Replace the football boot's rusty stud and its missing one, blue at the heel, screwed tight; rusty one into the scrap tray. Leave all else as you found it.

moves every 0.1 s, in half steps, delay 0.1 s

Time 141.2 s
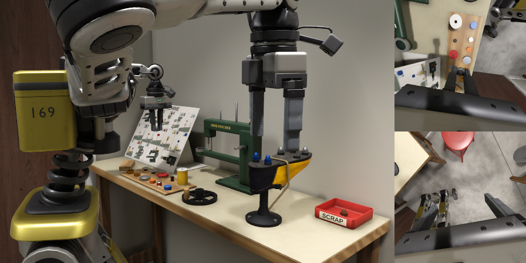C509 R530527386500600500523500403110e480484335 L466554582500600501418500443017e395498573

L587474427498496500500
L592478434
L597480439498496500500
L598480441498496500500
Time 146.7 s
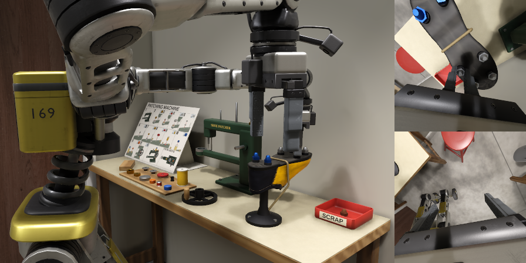C509 R530527386500600500523500403110e480484335 L574561506500600500535500594017e507507533

L502502500500606500500
L500502500500606500500
L500502500500606500500
L500502500500608500500
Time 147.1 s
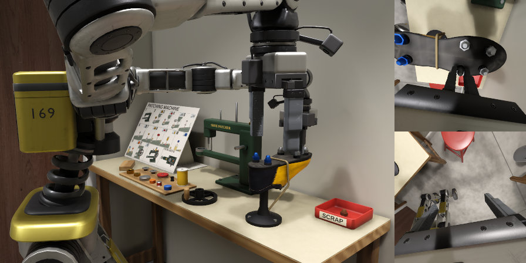C509 R530527386500600500523500403110e480484335 L573561506500600500592500539017e507507533

L500502500500608500500
L500502500500606500500
L500502500500606500500
L500502502500606500500
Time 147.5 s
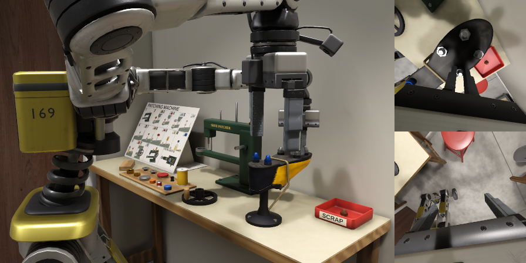C509 R530527386500600500523500403110e480484335 L573561506500600500592500460017e507507533

L500502502500606500500
L500502502500608500500
L502502502500608500500
L502502502500606500500
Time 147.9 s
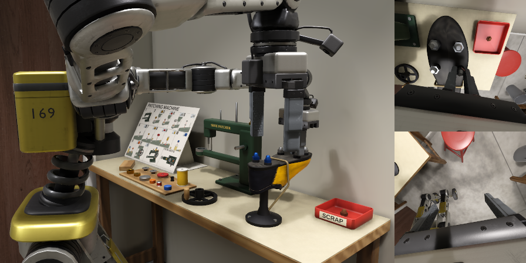C509 R530527386500600500523500403110e480484335 L573561506500600500533500406017e507507534

L502502502500598500500
L502502502500562500500
hold
hold
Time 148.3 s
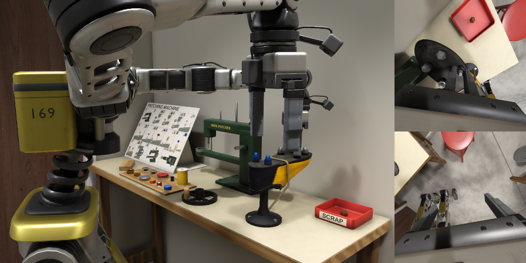C509 R530527386500600500523500403110e480484335 L573561506500600500476500403017e507507534

hold
L502502500500500500510
hold
L500502500500498500500
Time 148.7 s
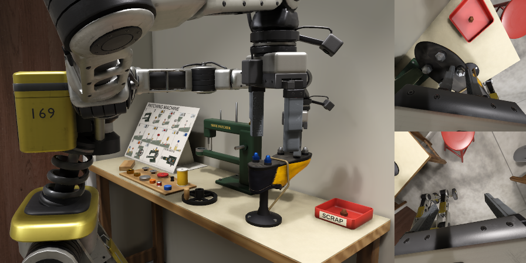C509 R530527386500600500523500403110e480484335 L574562507500600500476500403027e507507534

hold
L500498500500476500500
L500498500500434500500
L500498500500404500500
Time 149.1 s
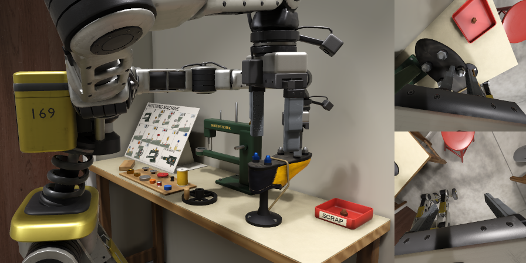C509 R530527386500600500523500403110e480484335 L573562506500600500499500400027e507507534

L500500500500396500500
L500500500500394500500
L500500500500394500500
L500500500500396500500
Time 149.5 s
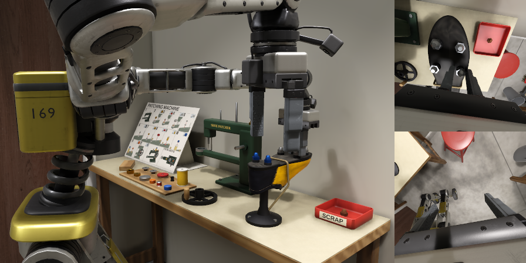C509 R530527386500600500523500403110e480484335 L573561507500600500572500430027e507507534

L500500500500396500500
L500500500500394500500
L500500498500394500500
L500500498500394500500
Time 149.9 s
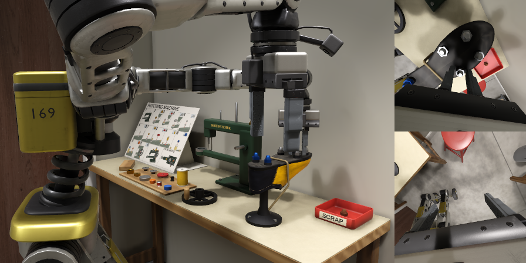C509 R530527386500600500523500403110e480484335 L573561506500600500600500503027e507507533

L500500500500396500500
L500500500500396500500
L500500500500394500500
L500500500500394500500
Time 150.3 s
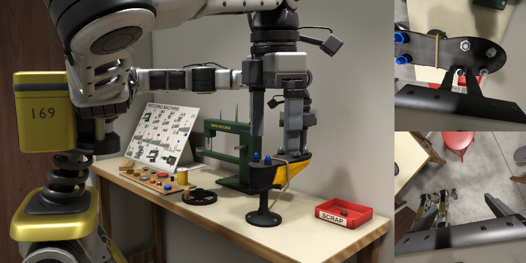C509 R530527386500600500523500403110e480484335 L573561506500600500567500574027e507507533

L500500500500396500500
L502500500500396500500
L502498500500394500500
L500498500500394500500
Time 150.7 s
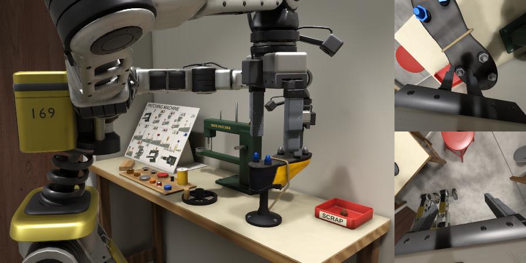C509 R530527386500600500523500403110e480484335 L574561506500600500493500600027e507507533

L500500500502394500500
L500500500502396500500
L500500500500396500500
L500500502500394500500
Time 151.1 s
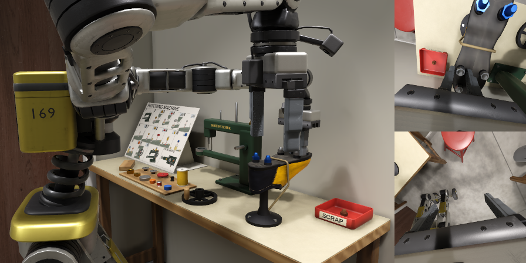C509 R530527386500600500523500403110e480484335 L574561506500600500423500564027e507507533

L500500500500394500500
L500500500500396500500
L500500500500396500500
L500500500500418500500
